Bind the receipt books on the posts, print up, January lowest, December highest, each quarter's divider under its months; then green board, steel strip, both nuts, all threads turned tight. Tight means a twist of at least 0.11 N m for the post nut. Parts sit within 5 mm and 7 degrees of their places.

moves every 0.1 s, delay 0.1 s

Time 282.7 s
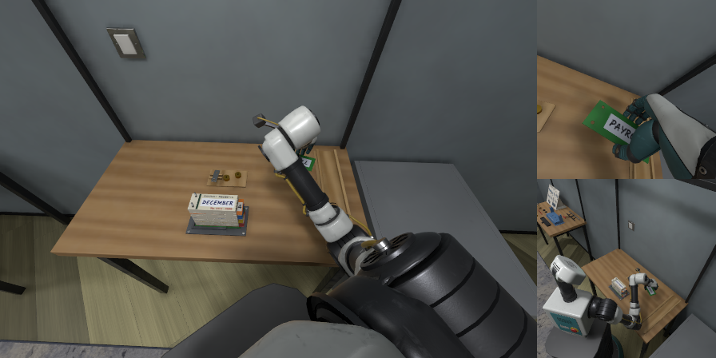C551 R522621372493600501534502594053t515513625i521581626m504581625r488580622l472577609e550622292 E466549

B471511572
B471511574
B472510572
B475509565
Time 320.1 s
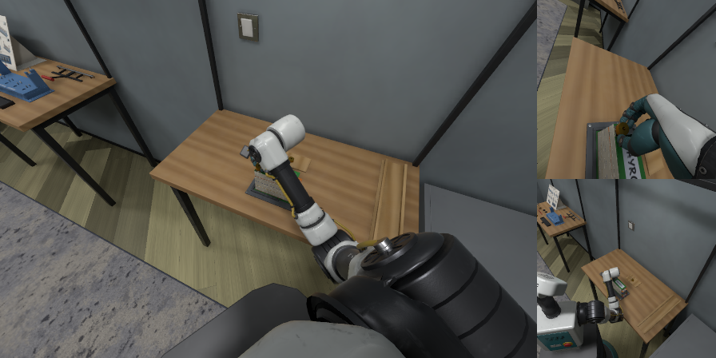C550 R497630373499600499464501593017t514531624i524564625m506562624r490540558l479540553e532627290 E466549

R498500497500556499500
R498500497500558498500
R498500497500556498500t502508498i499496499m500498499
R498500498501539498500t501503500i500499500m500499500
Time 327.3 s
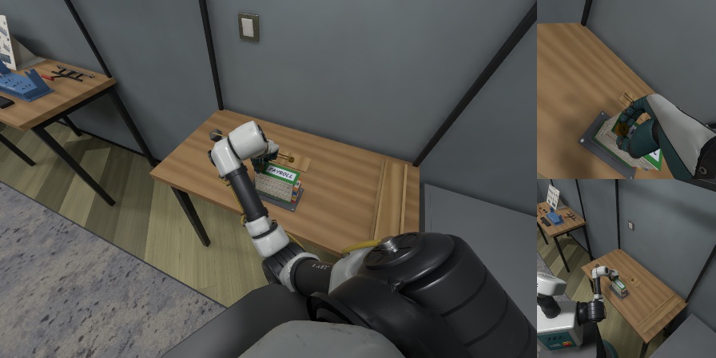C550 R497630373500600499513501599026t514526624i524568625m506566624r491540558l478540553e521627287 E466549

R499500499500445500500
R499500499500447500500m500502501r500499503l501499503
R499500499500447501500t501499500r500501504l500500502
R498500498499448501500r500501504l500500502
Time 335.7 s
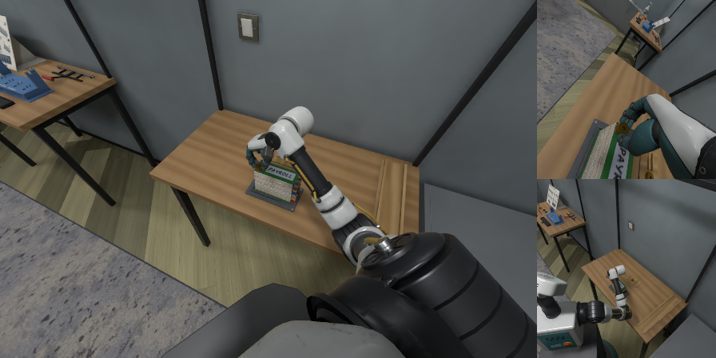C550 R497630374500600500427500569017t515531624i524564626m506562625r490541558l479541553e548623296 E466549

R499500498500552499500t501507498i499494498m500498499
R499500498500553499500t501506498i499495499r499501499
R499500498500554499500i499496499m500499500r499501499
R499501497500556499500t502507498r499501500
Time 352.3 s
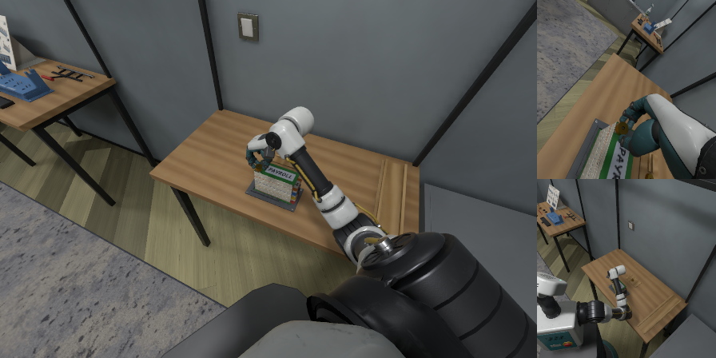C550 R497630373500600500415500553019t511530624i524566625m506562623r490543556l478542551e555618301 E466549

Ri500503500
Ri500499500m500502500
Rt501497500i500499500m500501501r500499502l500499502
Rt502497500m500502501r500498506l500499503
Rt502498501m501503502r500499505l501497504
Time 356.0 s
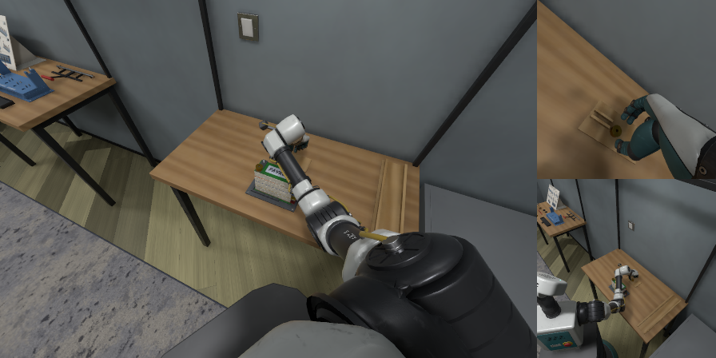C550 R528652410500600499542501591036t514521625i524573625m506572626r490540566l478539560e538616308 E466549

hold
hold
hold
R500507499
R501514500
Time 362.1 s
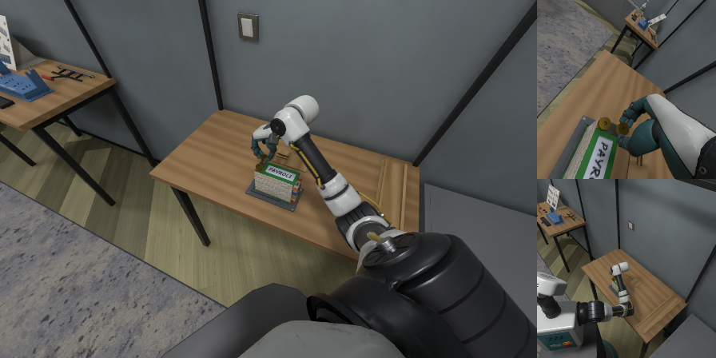C550 R501627381500600500417500556018t515530624i524564625m507563625r490542557l478541551e557614306 E466549

R499507499
R500506498
R500504498
Rt501508498i499495499
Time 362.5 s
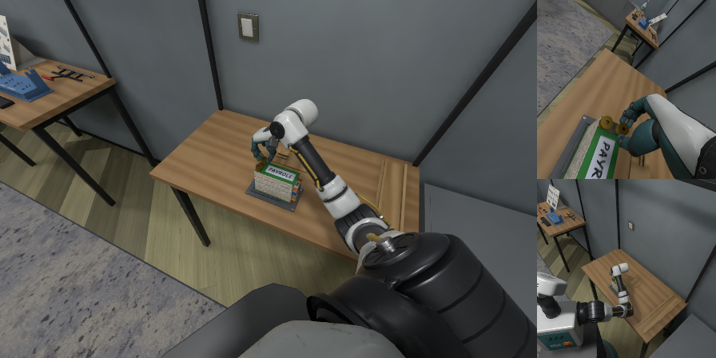C550 R501629381500600500417500556018t515530624i524564625m507563625r490542557l478541551e557615305 E466549

Rt501509498m500497500
Rt501510497i499494498r500501499
Rt501511497m499496499
R499501498500511500500
R499501498501532500500
R499500498501548499500
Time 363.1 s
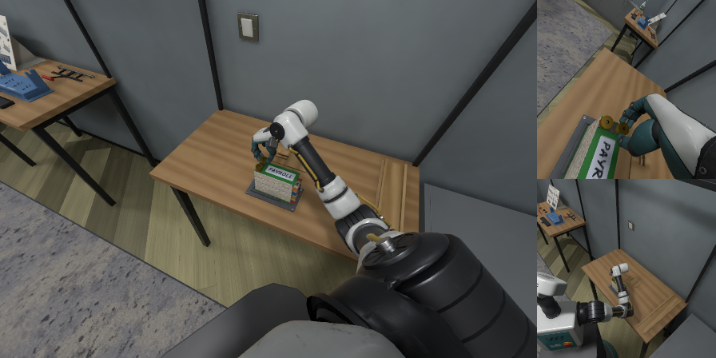C550 R501630381500600500423500564017t515531624i524563625m506563625r490543556l478541551e554618303 E466549

R499500498501553499500
R499500498500547500500t501507498i499496499m500497499
R499500498500531500500t500502500i500499500m500499500
R499500499500508499500t500498500i500502500m500502500
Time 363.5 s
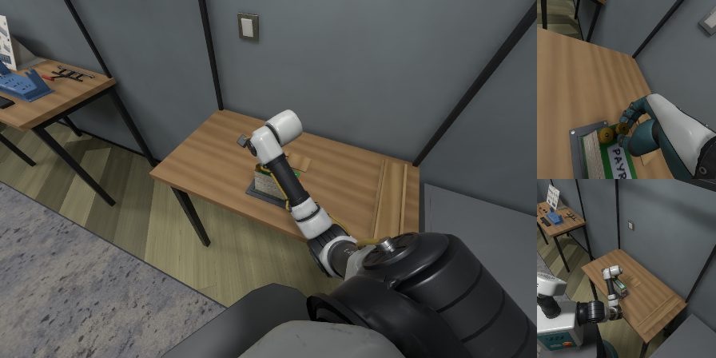C550 R501629381499600500479500598017t514531624i524564625m506563625r490543556l478541551e535625295 E466549

R500500499501480499500t500496500i500504500m500504500
R500501499500458499500i500504500m500504500
R500500499500447500500i500502500
R499500499500445500500t501498500i500501500m500502500r500499502l501498502
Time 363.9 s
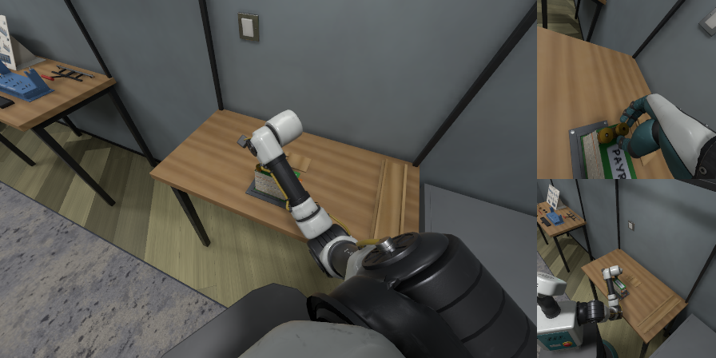C550 R501630381501600500449501586025t514527624i524567625m506567625r490543556l478541551e549621300 E466549

R498499499500443501500m500502500r500498506l500498505
R498499499499442501500t501503500i500497500m500496500r500497510l500498508
R499499499499441501500t500504500i500496500
R498499499499441501500t500504500i500496500m500495500
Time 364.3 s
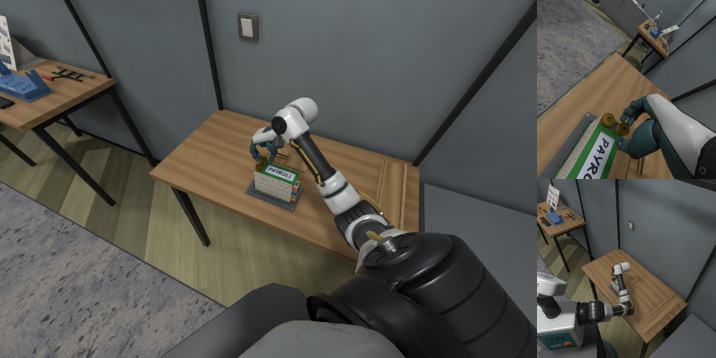C550 R501630382502600500403502525024t515527624i524566625m506566626r490540564l478539557e554610312 E466549

R498498498500458502500t500501500i499500500m500500499
R498498497500481501500t501504499i499498499m500499499r500501499l501500499
R501500497500514500500t501509497i499497499m500497498r500500497l501500497
R501500498500540499500t501510497i500496499
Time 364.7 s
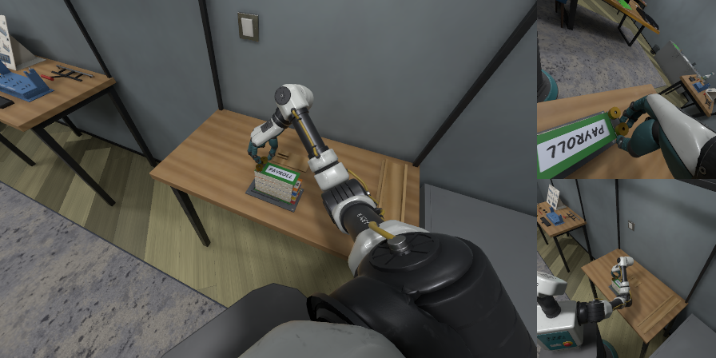C550 R500630381500600500402500480020t515529624i523564625m506563625r490540565l479539559e550607316 E466549

R501500497501555500500t501508498i500497499r500500497
R500500497501559500500t502507498i499496499m500497499r500500497l501501498
R499500497501559500500r500500497l501501498
R498500498501558500500t503508499i499494499m500495499r500500497l500501498
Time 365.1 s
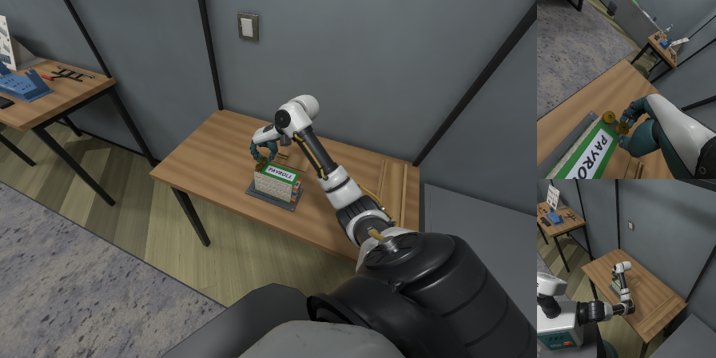C550 R501630381501600499413501550018t514532623i524565625m506563624r490540562l479540556e555615305 E466549

R498500498501556500500r500500497l500500498
R499500498501554500500
R499500497501545500500t501505498i500498499m500498499r500500499
R499500498501527499500t500500499i500501500m500501500r500500501l500500501
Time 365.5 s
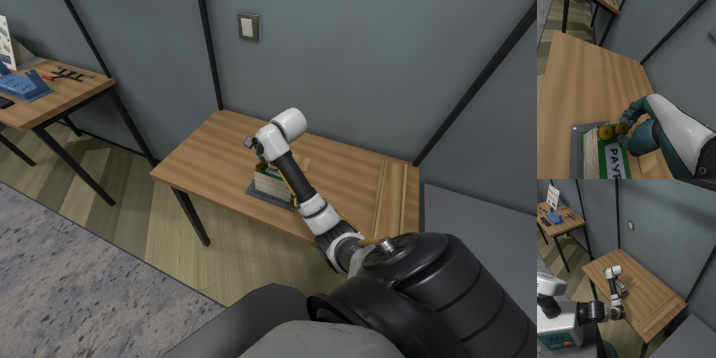C550 R501630381500600499470500596017t514531624i524564625m506562625r491540559l479540553e536624296 E466549

R499500499501500499500t500498500i500503500m500503500
R499500499500472499500t500497500i500503500m500503500
R500500499500454500500r500500501
R500500499500447500500
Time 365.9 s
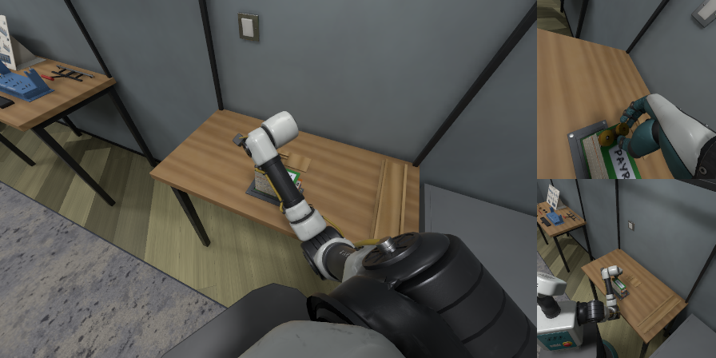C550 R501630381501600500461501592023t513528624i524567625m506565625r491540560l479540554e545622299 E466549

R499500499500445501500t501499500m500502500r500500502l500500502
R498499499499442501500t501498500i500501500m500503500r499501504l501499503
R498499499499441501500t502504501i500496501m500497501r499501505l500499505
R498499499500440501500t501503501
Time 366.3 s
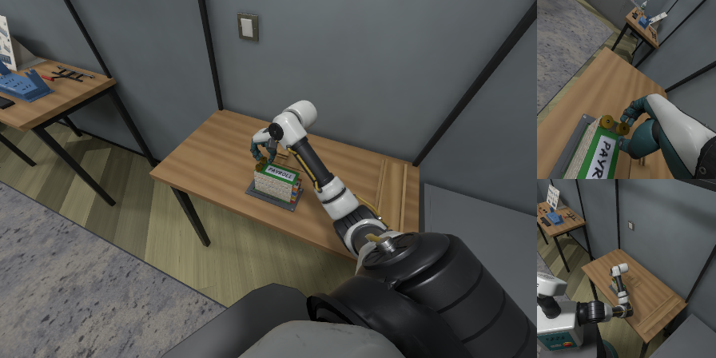C550 R501630381501600500408501539026t514527624i524567625m506567625r490540563l479539557e556611310 E466549

R499499499500445501500t501504500i500495500r500500502
R499498498500465501500i500498499m500499499
R499499497500491501500t500507497i499497498m500498498r500500498l501501498
R501500497500522500500t501511497i499496498m500497498r500500497
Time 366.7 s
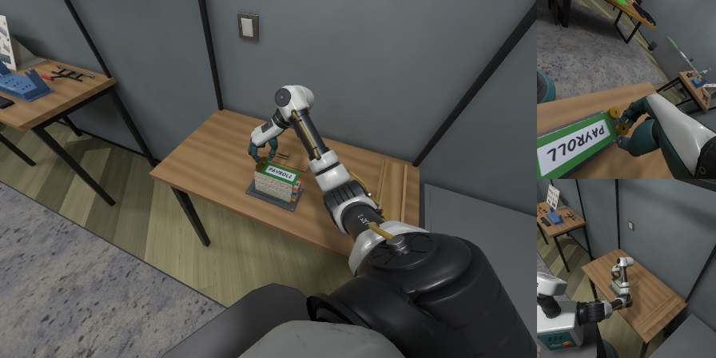C550 R501630381500600500402500478020t515529624i524564625m506563625r490540566l478539560e549606317 E466549

R502500498500546499500t501508498i499498499m500499499l501500497
R501500498501557500500t502505499r500500497l500500498
R499500497501558500500t502505499m500498499r500500497l500500498
R498500498501557500500t502506499i500495499m500497499l501500498
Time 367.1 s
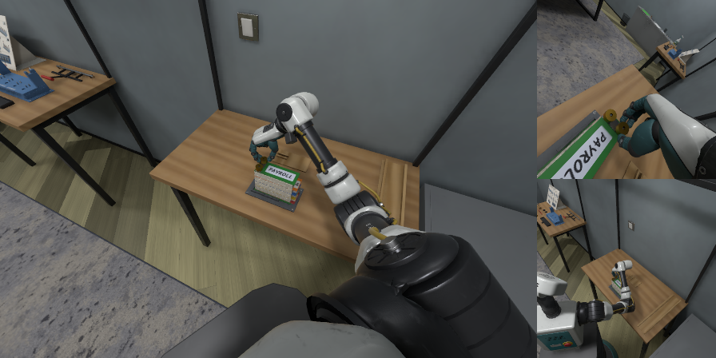C550 R501630381500600500407500538018t514531624i524565625m506564624r490540562l479540556e557613307 E466549

R498500498501557500500t502508498m500496499r500500497l501501498
R499500498501556500500t502509498i499495499l500501498
R499499497501554500500t502508498i499496499l500500498
R498499498501539499500t501503499i500499499m500499499r500500501l500499500
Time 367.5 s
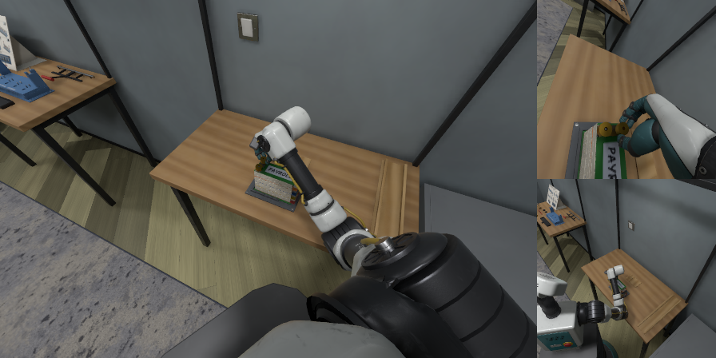C550 R501630381500600500460500591018t514531624i524564625m506562624r490540559l479540554e540624297 E466549

R498500498500519499500t500499500i500501500m500501500l500500501
R499500499500491499500t500497500i500503500m500503500l501500502
R500500499500466499500t501497500i500503500m500504500
R500500499500450500500m500503500
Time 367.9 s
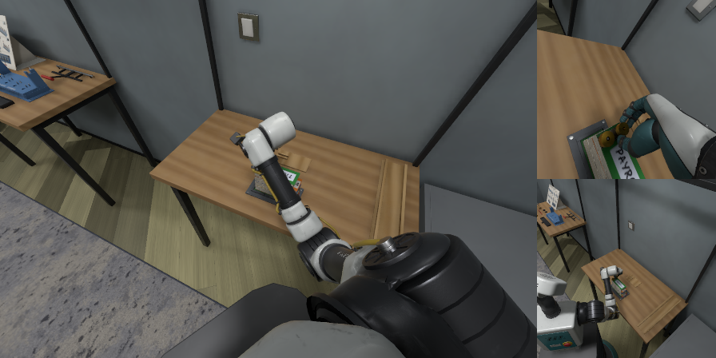C550 R501630381500600500472500596022t514528624i524566625m506564624r490540560l479540555e541624297 E466549

R499500499500446500500t500498500i500501500r500500501
R499500499500444500500t500498500m500501500r500500502l500500502
R498499499499443501500i500501501m500501501
R499499499499441501500t501504501i500497501m500497501r500500505l500499504
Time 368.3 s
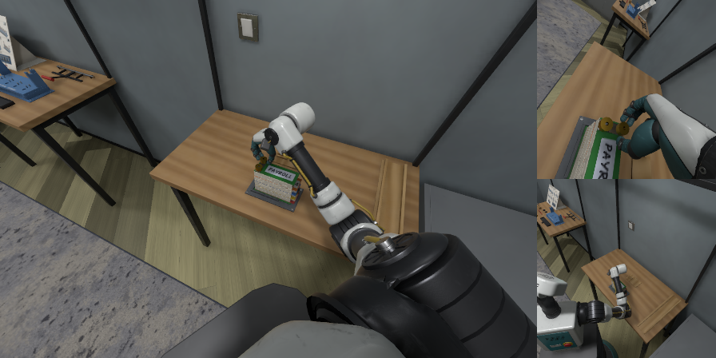C550 R501630381502600500414501551027t514526624i524567625m506567624r490540562l479540556e556613307 E466549

R499499500499439501500i500496501
R498499499500449501500t501505500i500495500m500495500
R498498498500472501500i499497499m500499499r499500500
R500499497500491501500i499497499m500499500
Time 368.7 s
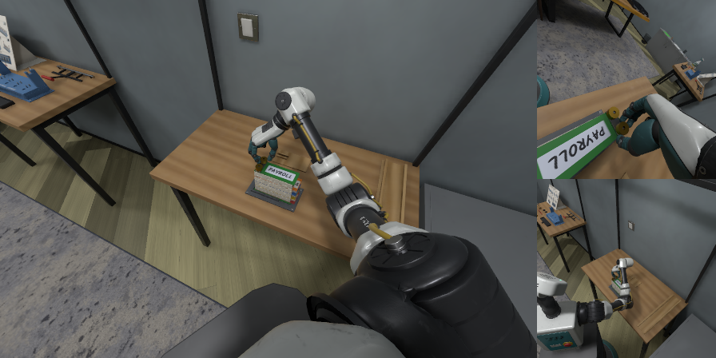C550 R500630382501600500402501480020t515529625i524565626m506563625r490540566l479539559e548606317 E466549

Rt500503499
Rt501504499i500497499m500499500
Rt501508498i500495499m500497499r500501499l500500499
Rt502512497i499493498m500495498r501500497l501500497
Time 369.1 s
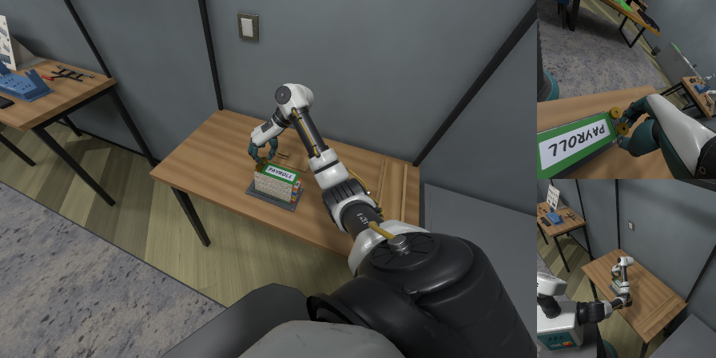C550 R500630381500600500403500477019t514530624i524564626m506563625r490540566l479539559e548606318 E466549

R500501498500511499500m500495498
R500501498500532499500i499493498r500500497
R501501498501550499500r500500497l501500497
R501501497501557500500
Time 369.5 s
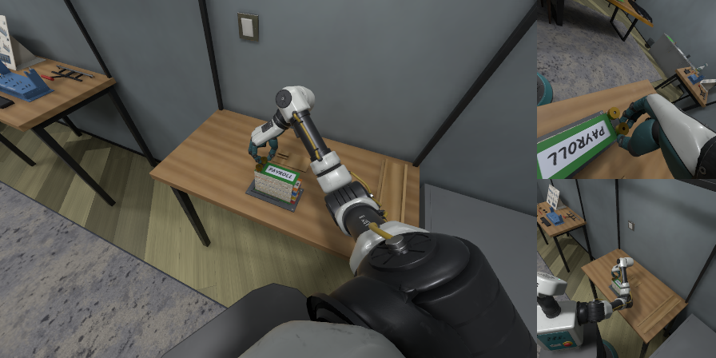C550 R501630381501600500400501504017t514531624i524563625m506562625r490540562l479539557e555609312 E466549

R500501497501558500500t502510497r500500497
R499501498501557500500r500500497l500500498
R499501498501557500500t502509498
R499501497501556500500r500501498l500501498
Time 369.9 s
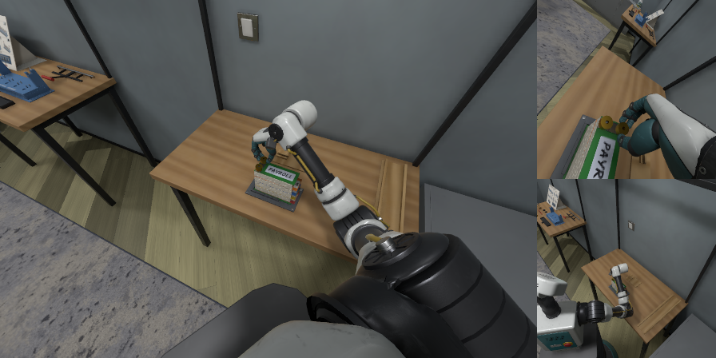C550 R501630381500600500433500574017t515531624i524563625m506562625r491540559l479539553e549620301 E466549

R499500497501550500500t501507498i499496499m500498499
R499500497500534499500t500502500i500499500m500499500r500500501l500500501
R499500498500511499500t500499500i500501500m500501500
R499501499500483499500t501497500i500503500m500503500
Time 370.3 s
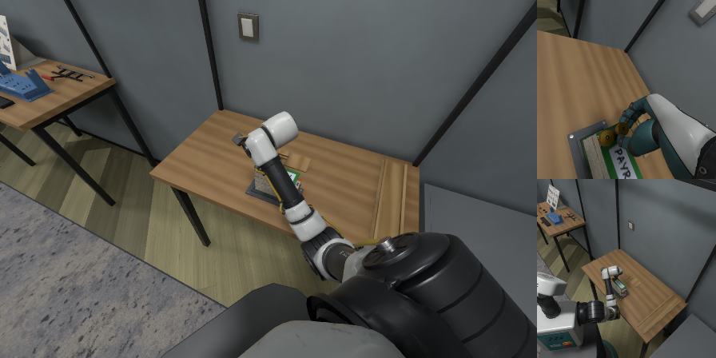C550 R501630381500600500483500599019t514530624i525564626m506563625r491540558l479540553e534625295 E466549

R499501499500460499500t501496500i500505500m500504500
R500500499500447500500i500504500
R499499499500445500500m500503500r500500502l500500501
R499500499500444501500l500500504
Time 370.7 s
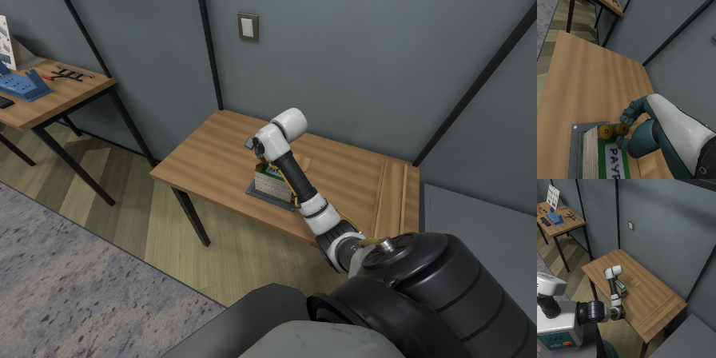C550 R501630381501600500435501576027t515526624i524568626m506567625r491540559l479539554e553618303 E466549

R498499499499442501500t500504500i499497500m500498500r499500506l500500506
R499499499499440501500t500505500i499494500m500496500
R498499499500441501500t500505500m500496500
R498499498500456501500t500502499i500499499m500501500
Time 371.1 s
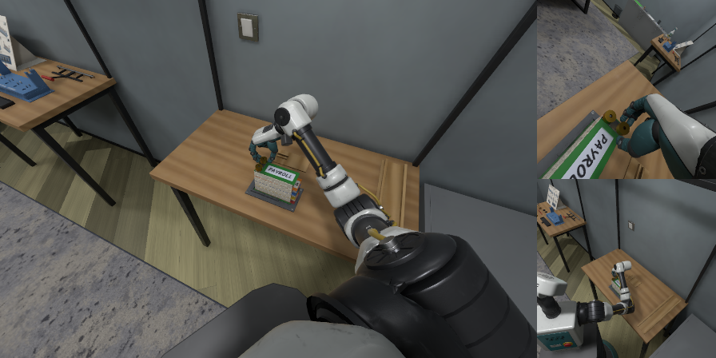C550 R501630382501600500400501507021t515529625i524566626m506565625r490540565l479539559e552608315 E466549

Rt501505498i499497498m500499499r500501499l500500499
R500499498500511500500t501510497i499497499m500498499r500500497l501500497
R501500498500538500500t501507498m500498499
R501500497501553500500t501504499i500499500m500501500r500500497
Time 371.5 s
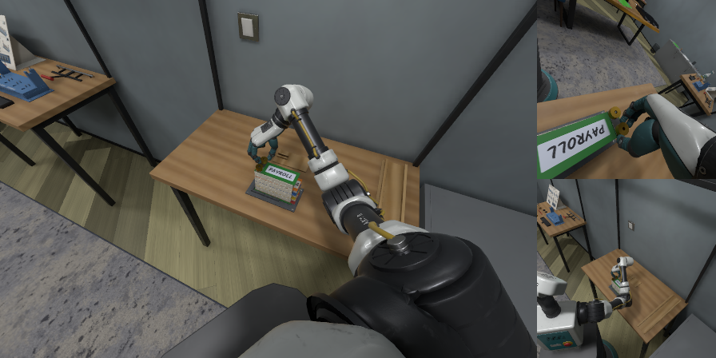C550 R501630381501600500400501492019t514530624i523564625m506564624r490540564l479539558e553608314 E466549

R500500497501557500500t501504499i500497499m499500500r500500497l500500498
R499500498501557500500t502505499i500496499m500498500l500500498
R498500499501557500500t501505499i499495499m500496499r500500497l501501498
R499500498501556500500t502507499r500501497l501501498
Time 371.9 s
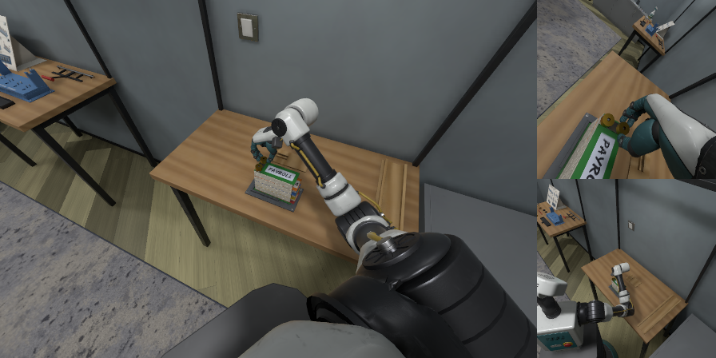C550 R501630381501600500424501565019t515531624i524565625m506564625r490540560l479539555e552618302 E466549

R499500498501554500500t501509498i499495499l501501498
R499500498501545500500t501505499i500497499m500499499r500500499l500500499
R499500498500527499500t500500499i500499500m500501500r500499501l500499501
R500501499500503499500t500498500i500502500m500502500
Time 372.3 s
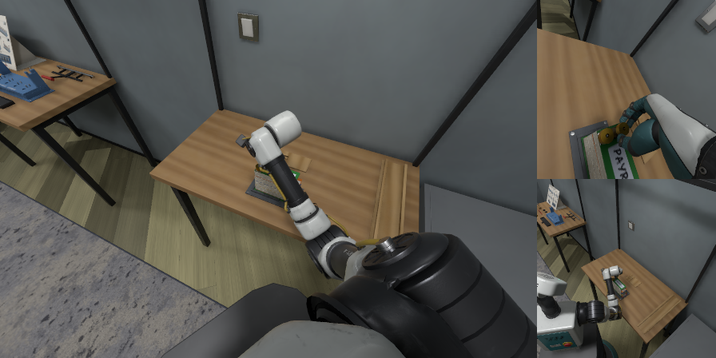C550 R501630381499600500481500598018t514531624i524564625m506564624r490540558l479540553e534625295 E466549

R500501499500474499500t500496500i500504500m500503500
R500501499500454499500i500503500r500500501
R500500499500446499500
R499500499499444500500m500501501r500500502l500500502
